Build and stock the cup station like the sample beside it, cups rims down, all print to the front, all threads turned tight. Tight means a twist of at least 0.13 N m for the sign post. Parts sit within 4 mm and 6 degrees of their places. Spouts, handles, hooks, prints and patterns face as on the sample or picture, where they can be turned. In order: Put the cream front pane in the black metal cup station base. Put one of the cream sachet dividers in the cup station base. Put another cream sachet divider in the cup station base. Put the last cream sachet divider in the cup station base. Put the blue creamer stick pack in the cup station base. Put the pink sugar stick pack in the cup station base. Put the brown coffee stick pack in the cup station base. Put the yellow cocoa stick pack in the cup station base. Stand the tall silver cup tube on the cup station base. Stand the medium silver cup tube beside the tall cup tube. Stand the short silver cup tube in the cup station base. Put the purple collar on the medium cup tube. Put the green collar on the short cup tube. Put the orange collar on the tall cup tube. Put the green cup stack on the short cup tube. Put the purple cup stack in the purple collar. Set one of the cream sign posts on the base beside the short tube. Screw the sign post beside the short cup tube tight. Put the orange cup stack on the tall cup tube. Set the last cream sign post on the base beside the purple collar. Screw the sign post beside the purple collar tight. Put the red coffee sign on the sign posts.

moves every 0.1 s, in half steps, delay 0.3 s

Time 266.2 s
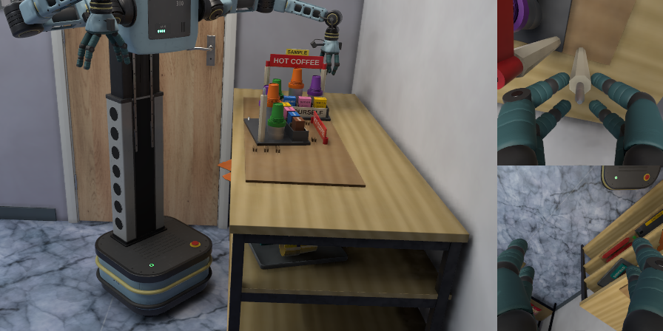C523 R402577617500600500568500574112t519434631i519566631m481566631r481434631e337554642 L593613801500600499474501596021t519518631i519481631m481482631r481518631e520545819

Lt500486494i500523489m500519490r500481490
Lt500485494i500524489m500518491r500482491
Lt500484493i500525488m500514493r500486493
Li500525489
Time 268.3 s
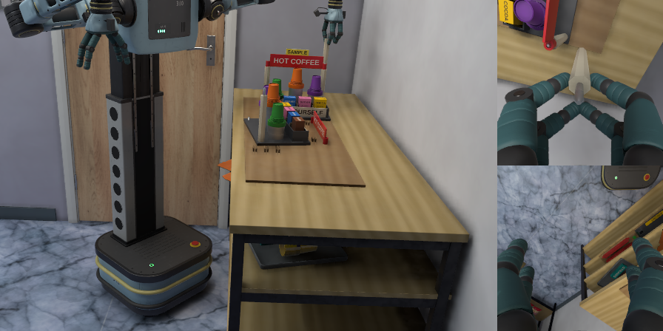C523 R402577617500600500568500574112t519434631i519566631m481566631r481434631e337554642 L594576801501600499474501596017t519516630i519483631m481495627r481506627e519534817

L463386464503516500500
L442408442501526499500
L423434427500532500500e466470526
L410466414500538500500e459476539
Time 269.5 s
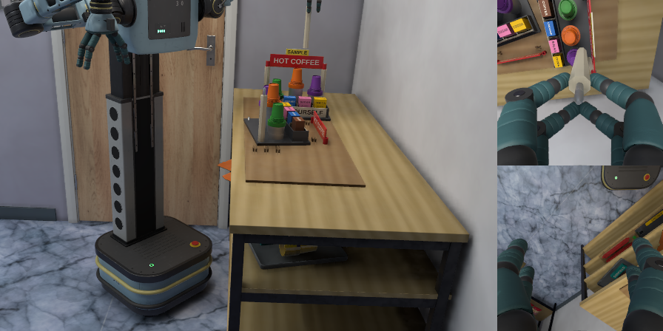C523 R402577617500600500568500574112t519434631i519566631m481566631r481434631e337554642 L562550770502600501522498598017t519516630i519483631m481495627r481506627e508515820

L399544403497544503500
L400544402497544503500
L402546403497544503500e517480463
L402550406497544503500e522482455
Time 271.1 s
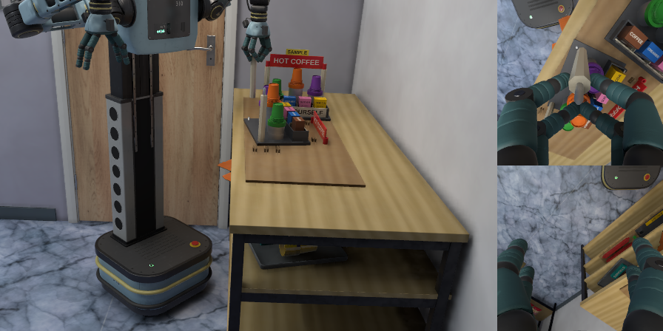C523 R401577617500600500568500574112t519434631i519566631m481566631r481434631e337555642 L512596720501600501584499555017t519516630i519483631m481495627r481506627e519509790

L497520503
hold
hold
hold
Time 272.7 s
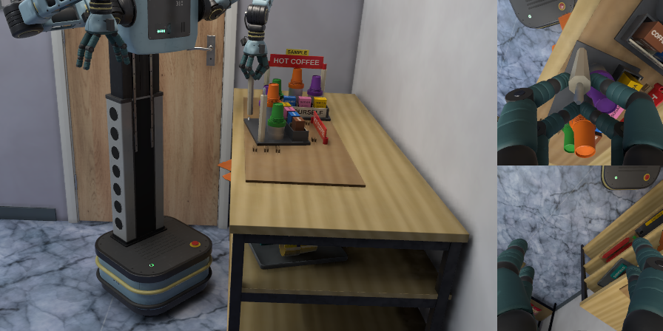C523 R401577617500600500568500574112t519434631i519566631m481566631r481434631e337555643 L512605720500600500584500554017t519516630i519483631m481495627r481506627e523514787

L500514503
L500514503
L499514501
L499514501
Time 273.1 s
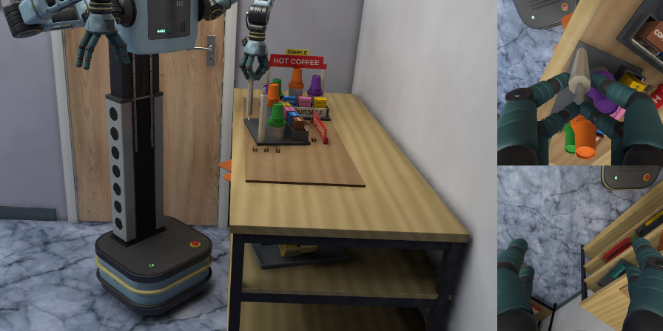C523 R401577617500600500568500574112t519434631i519566631m481566631r481434631e337555643 L512606721498600499585503553017t519516630i519483631m481495627r481506627e524515788

L500514503
L500512503
L500508503
hold
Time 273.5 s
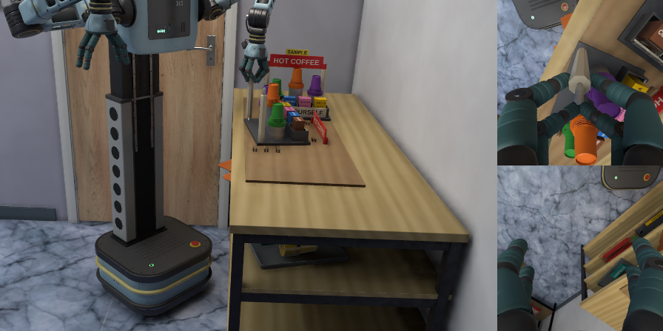C523 R401577617500600500568500574112t519434631i519566631m481566631r481434631e337555643 L512609720498600499585503553017t519516630i519483631m481495627r481506627e524516787

hold
L494502500499528499500
L490502499497560500500
L486502497499596501500e508516494
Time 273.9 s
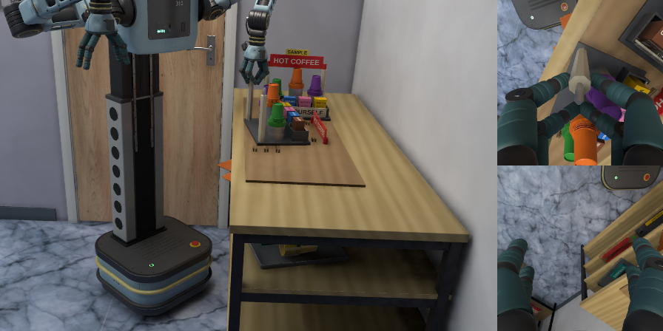C523 R401577617500600500568500574112t519434631i519566631m481566631r481434631e337555643 L512610721498600499585502553016t519516630i519484631m481495627r481506627e524516786

L482502499500620500500e511520494
L479502502500636500500e511520494
L477502506499642499500e508516497
L479502510500644500500e508516500
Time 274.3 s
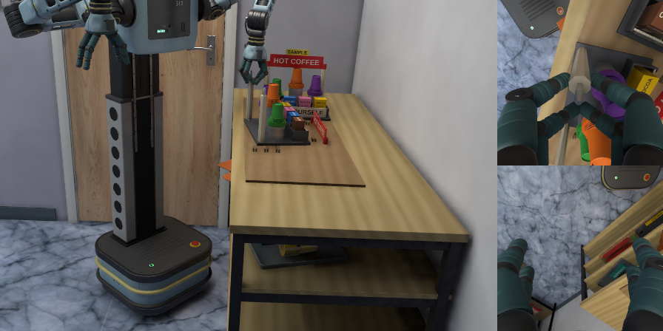C523 R401577617500600500568500574112t519434631i519566631m481566631r481434631e337555642 L511610720497600499598503521016t519516630i519484631m481495627r481506627e525518786

L480502514500644500500
L483502517500644500500
L486502520499644501500
L492502523499644501500e504520518
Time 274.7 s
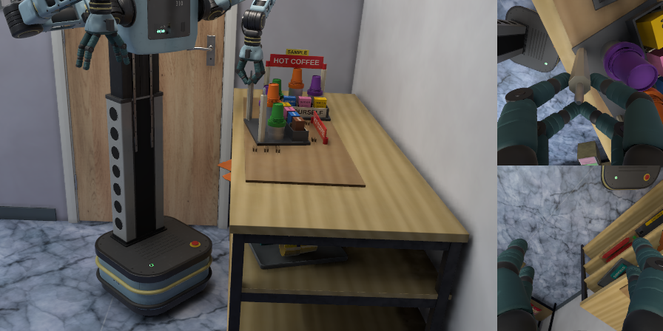C523 R401577617500600500568500574112t519434631i519566631m481566631r481434631e337555642 L507610721498600502584503445016t519516630i519484631m481495627r481506627e526520785

L495502526499644501500e503520523
L500502525500642500500e504520527
L504502524500644500500e503518528
L509502523500644500500e502520530
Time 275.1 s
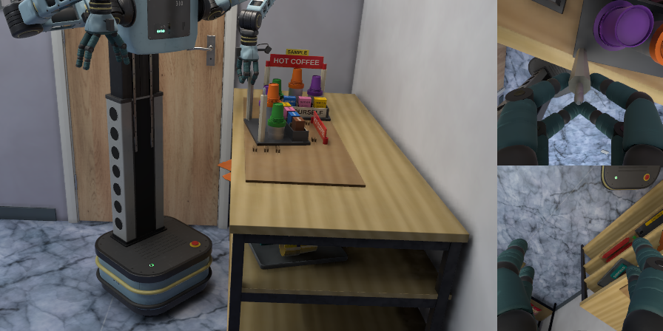C523 R401577617500600500568500574112t519434631i519566631m481566631r481434631e337555642 L505610724500600503508503400016t519516630i519483631m481495627r481506627e527522788

L513502521500644500500e499520530
L517502517500644500500e499518530
L520502514500644500500e497518528
L521502510500644500500e499518524
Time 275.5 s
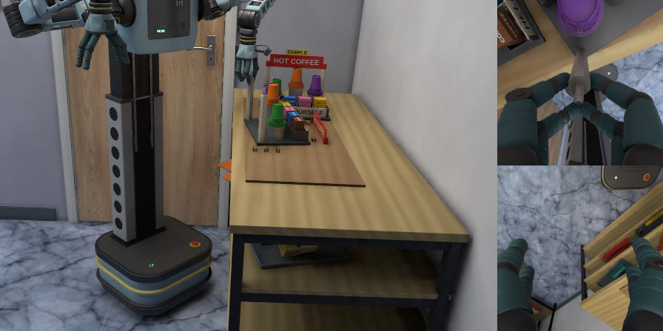C523 R401577617500600500568500574112t519434631i519566631m481566631r481434631e337554642 L506610727502600502441503419016t519516630i519484631m481495627r481506627e527525793

L523502505500644500500e499518521
L523502500501644499500e500514514
L521502496501644499500e501512507
L520502491500644500500
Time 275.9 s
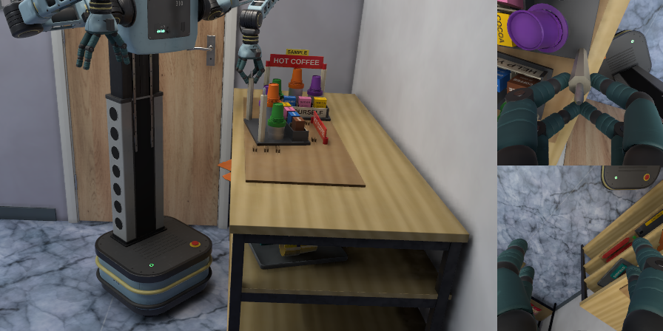C523 R401577617500600500568500574112t519434631i519566631m481566631r481434631e337554642 L509610729503600500400503497016t519516630i519484631m481495627r481506627e527528798

L517502489500644500500
L513502484500644500500
L511502483500636500500e501484479
L507502487500598500500
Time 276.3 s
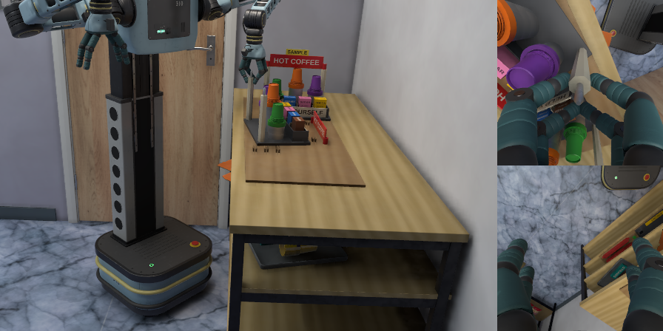C523 R401577617500600500568500574112t519434631i519566631m481566631r481434631e337554642 L512610728502600498422503563016t519516630i519484631m481495627r481506627e527529799

Lt500486495i500526487
L499502499499522499500
hold
hold
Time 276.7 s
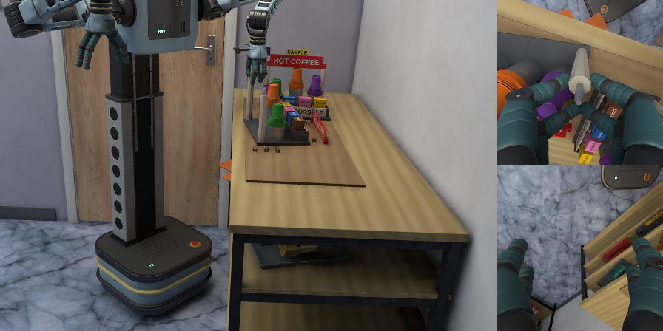C523 R401577617500600500568500574112t519434631i519566631m481566631r481434631e337554642 L514610725500600497480503598016t519516630i519484631m481495627r481506627e527528797

hold
L499500501
hold
hold
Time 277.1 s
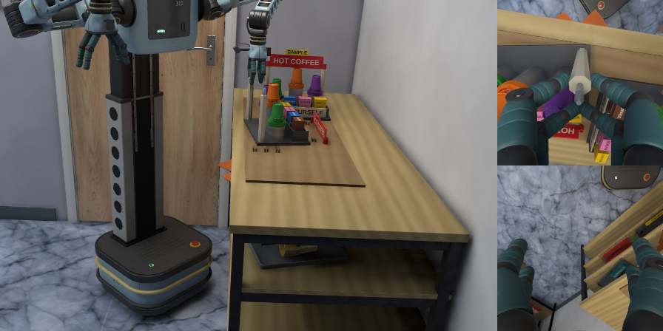C523 R401577617500600500568500574112t519434631i519566631m481566631r481434631e337554642 L514610725500600497485503599017t519517630i519484631m481494627r481506627e527527797

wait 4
Lm500512493r500488493
Lt500490497i500519492m500508496r500492496
L499502501500496500500t500497499i500506498m500501499r500499499
L499502504500488500500t500501500i500499500m500497500r500503500
L499502507501464501500t500503500i500496500m500495500r500505500
L496502513503434500500t500505500i500495500m500492501r500508501
L493500516504402501500t500506500i500495500m500488503r500512503
L489498517504380501500t500503500i500497500m500489503r500511503e497494503
L485496516503366503500m500491502r500509502e497496506
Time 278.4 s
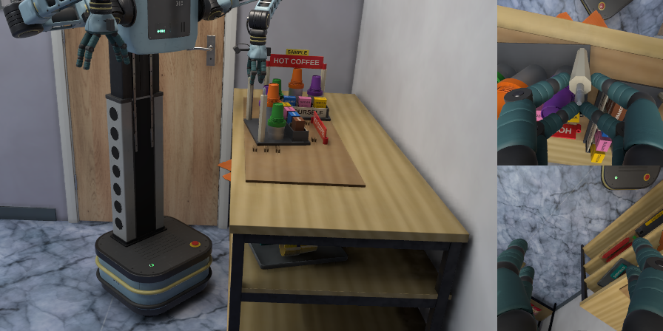C523 R401577617500600500568500574112t519434631i519566631m481566631r481434631e337555642 L514610726500600498474502597022t519519631i519481631m481491627r481509627e527527797

L480498514501360501500t500499500m500495501r500505501e497496503
L480498511500358500500m500497501r500503501e497492500
L479500507500358500500e497488494
L477500503500358500500e497486489
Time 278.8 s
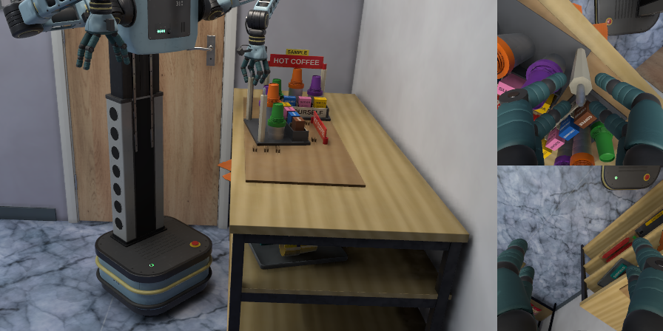C523 R401577617500600500568500574112t519434631i519566631m481566631r481434631e337555642 L512610728500600500420500560030t519523631i519477631m481479630r481521630e526526798

L476500499500358500500e498484482
L477500495500358500500e498482476
L482498490500358500500e498480473
L484500487500358500500e498480470
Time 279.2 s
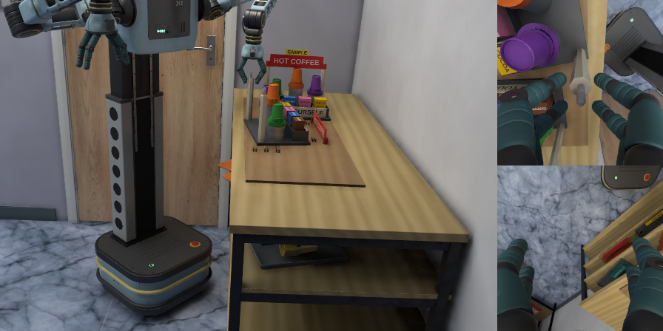C523 R401577617500600500568500574112t519434631i519566631m481566631r481434631e337555642 L509610729500600500401500483029t519523631i519477631m481477631r481523631e526524796

L487498485500358500500e497478469
L490500482500358500500e497478466
L494498480500358500500e495478468
L500500480500358500500e495480468
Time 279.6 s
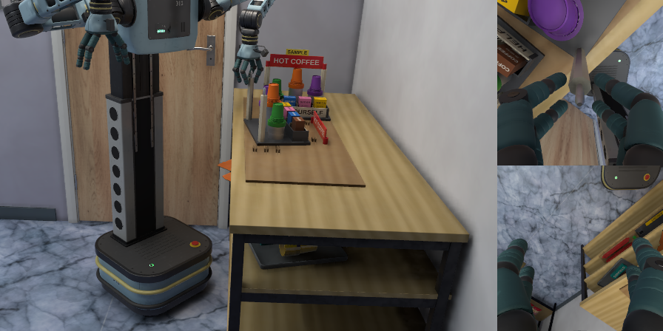C523 R401577617500600500568500574112t519434631i519566631m481566631r481434631e337555642 L505610727500600501453500412029t519523631i519477631m481477631r481523631e526520792

L504500482499358499500e494480472
L508500483499358499500e494482475
L513500484500358500500e503500486
L515498487500358500500e503504491
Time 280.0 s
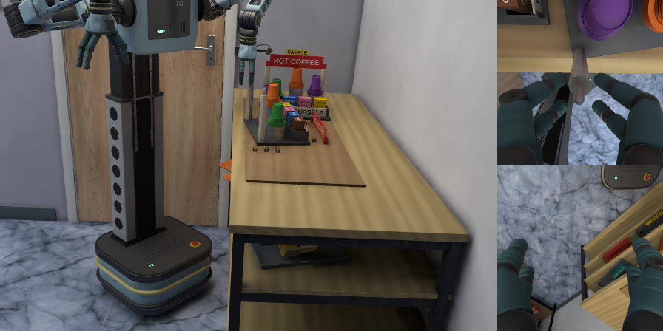C523 R401577617500600500568500574112t519434631i519566631m481566631r481434631e337554642 L505610723500600501521501402029t519523631i519477631m481477631r481523631e525517786

L518500490500358500500e501502493
L521500496500358500500e500498500
L521500498499358499500e503506506
L521498504499358499500e501506510
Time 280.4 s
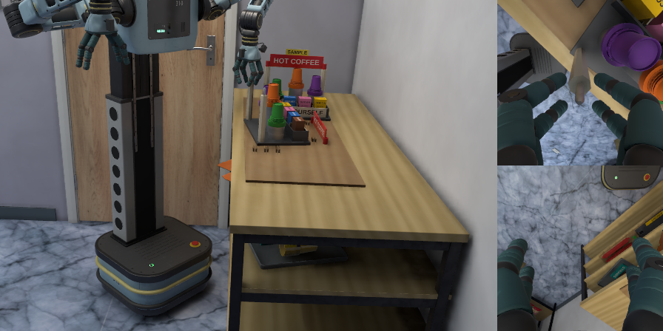C523 R401577617500600500568500574112t519434631i519566631m481566631r481434631e337555642 L507610720500600500585500448029t519523631i519477631m481477631r481523631e525517784

L520498508500358500500e499498510
L520498514500358500500e494490509
L516500515500368500500
L510500513500408500500
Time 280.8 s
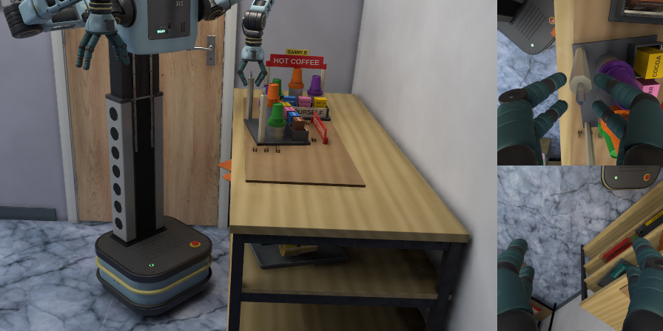C523 R401577617500600500568500574112t519434631i519566631m481566631r481434631e337555642 L511610720500600500597500526029t519523631i519477631m481477631r481523631e525517785

L504500507500450500500
hold
L500500503
hold
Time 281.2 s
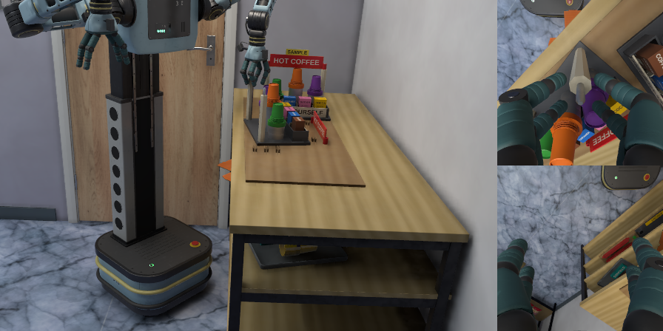C523 R401577617500600500568500574112t519434631i519566631m481566631r481434631e337554643 L513610722500600500559500581029t519523631i519477631m481477631r481523631e524515786

Li500501500
Lt500496500i500505500m500504500r500496500
hold
Lt500496500i500505500m500504500r500496500
Lt500496500i500505500m500504500r500496500
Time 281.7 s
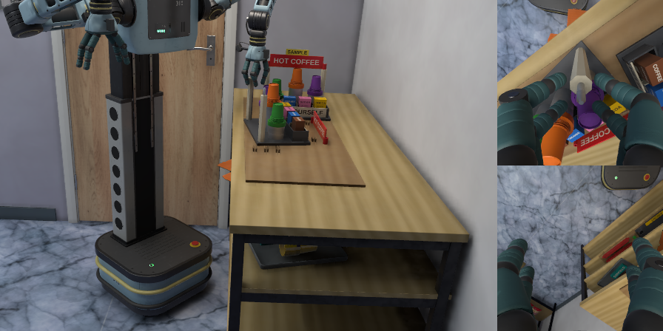C523 R401577617500600500568500574112t519434631i519566631m481566631r481434631e337554643 L513610722500600500556500583027t519522631i519479631m481478631r481522631e524515786

Lt500501500m500504500r500496500
Lt500501500i500500499m500504500r500496500
Lt500495498i500507497m500505498r500495498
Lt500488496i500516493m500513494r500487494
Lt500483494i500524489m500520490r500480490
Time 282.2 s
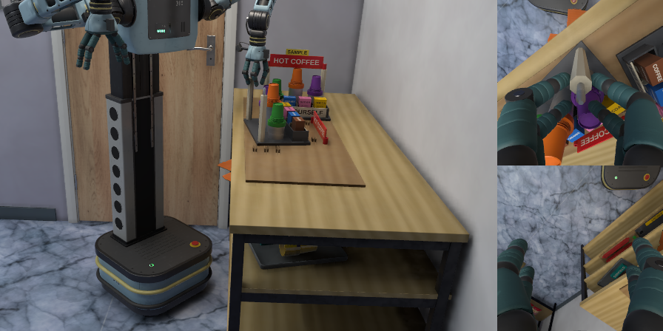C523 R401577617500600500568500574112t519434631i519566631m481566631r481434631e337554643 L513610722500600500556500583021t519520631i519483631m481484631r481516631e524515786

Li500524489
L497498500500518500500i500525489m500511495r500489495
L494498497500546500500
L489498494500582500500
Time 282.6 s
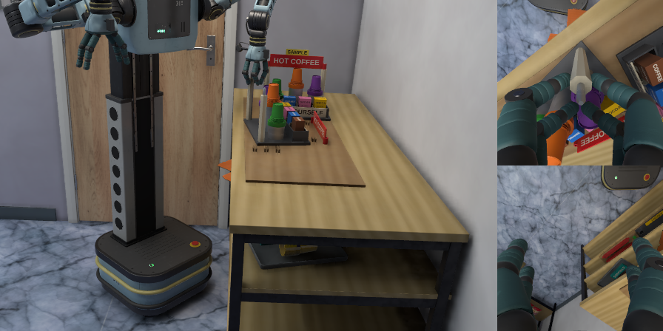C523 R401577617500600500568500574112t519434631i519566631m481566631r481434631e337554643 L513610722500600500556500583017t519517630i519484630m481494626r481506626e524515786

L484498493500612500500e510516496
L482498493500630500500e510518496
L479500496500638500500e511518497
L477500500500642500500e510516499
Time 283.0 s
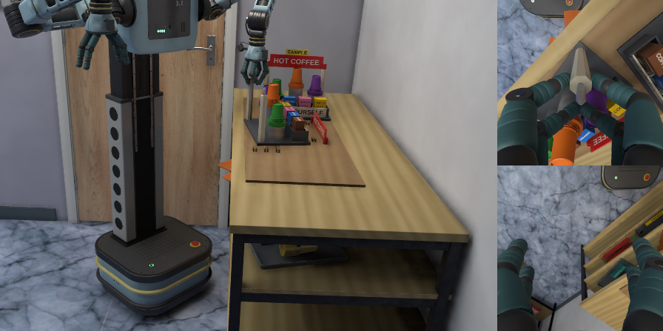C523 R401577617500600500568500574112t519434631i519566631m481566631r481434631e337554643 L512610721500600500577500564017t519517630i519484631m481494627r481506627e524516785

L477500506500642500500
L479498510499644501500
L480500514499642501500
L483500517500642500500e506516517
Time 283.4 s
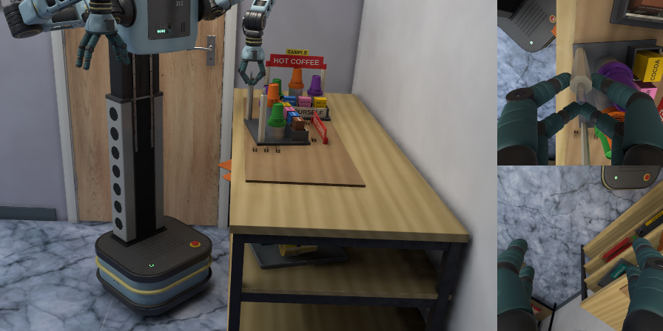C523 R401577617500600500568500574112t519434631i519566631m481566631r481434631e337554643 L509610720500600500600500491017t519517630i519484631m481494627r481506627e526519785

L486500520500642500500e506518517
L490500521500644500500e506520523
L495500523500644500500
L499500524500644500500
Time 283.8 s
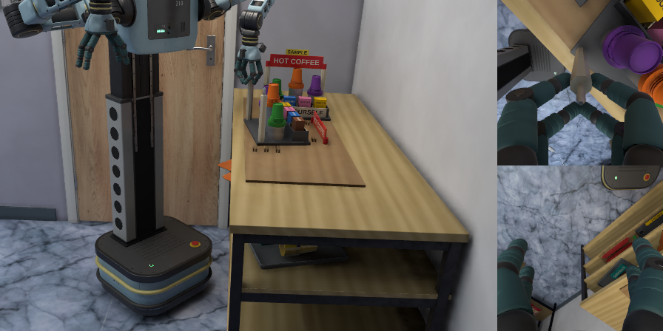C523 R401577617500600500568500574112t519434631i519566631m481566631r481434631e337555642 L506610722500600500562500422017t519517630i519484631m481494627r481506627e527521787

L504500524500642500500
L509500523500642500500e502520533
L511500520500644500500e502522533
L514500517500644500500e502522530
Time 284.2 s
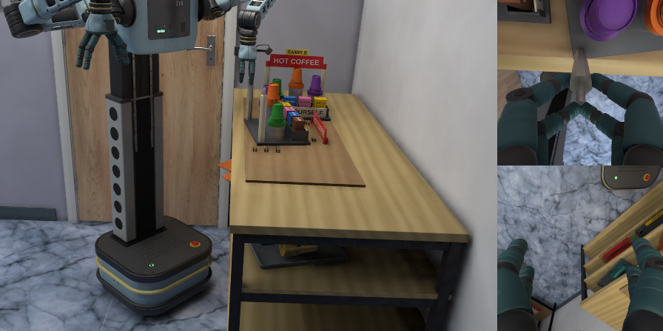C523 R401577617500600500568500574112t519434631i519566631m481566631r481434631e337555642 L505610725500600500485500401017t519517630i519484631m481494627r481506627e527524792

L517500514500644500500
L518500510500642500500
L521500507500642500500
L521500501500642500500e501512510
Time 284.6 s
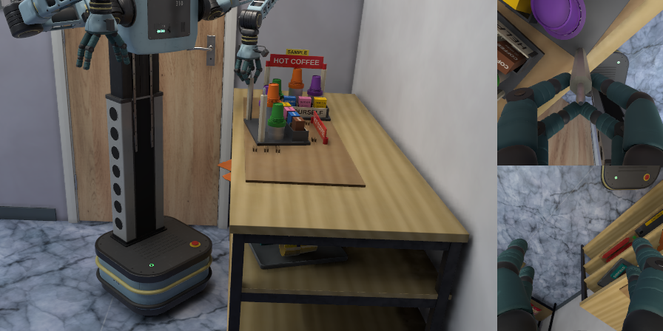C523 R401577617500600500568500574112t519434631i519566631m481566631r481434631e337554642 L507610728500600500418500443017t519517630i519484631m481494627r481506627e527527797

L520500497500644500500e503512506
L518500493500644500500e503508497
L517500489500644500500e500488486
L514500486500644500500e500482477
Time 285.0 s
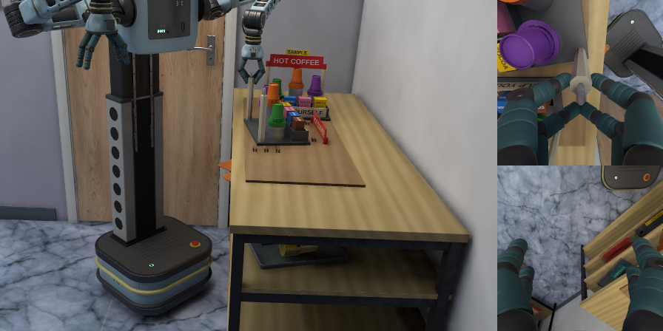C523 R401577617500600500568500574112t519434631i519566631m481566631r481434631e337554642 L510610729500600500402500520017t519517630i519484631m481494627r481506627e527529799

L511500483500642500500e501484476
L506500486500614500500e504494482
L503500491500570500500
L500500497500532500500
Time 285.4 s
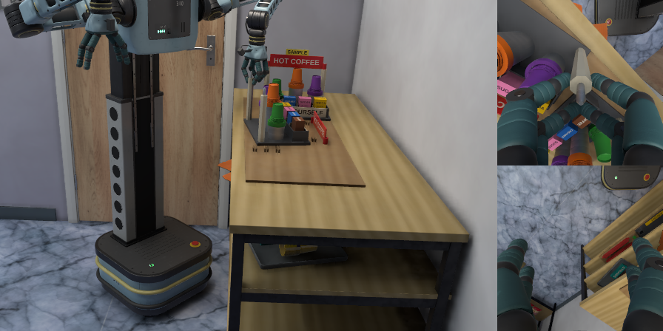C523 R402577617500600500568500574112t519434631i519566631m481566631r481434631e337555642 L514610727500600500448500585017t519517630i519484631m481494627r481506627e527527796

hold
hold
hold
L499498504500498500500t500489496i500518492m500508496r500492496
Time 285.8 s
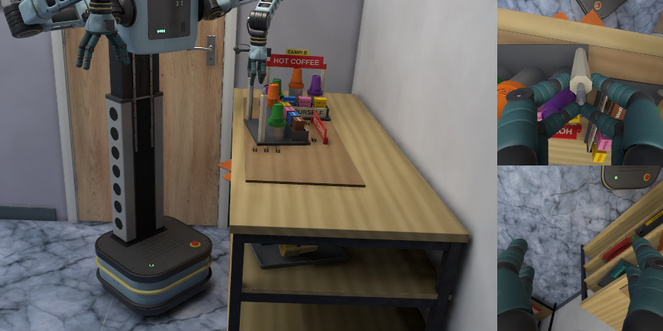C523 R401577617500600500568500574112t519434631i519566631m481566631r481434631e337554643 L514610725500600500486500599017t519517630i519484631m481494627r481506627e528527795

L499498504500490500500t500497499i500505498m500502499r500498499
L497500509500464500500t500501500i500499500m500499500r500501500
L496500513500434500500t500503500i500497500m500497500r500503500
L492500517500398500500t500505500i500496500m500495500r500505500
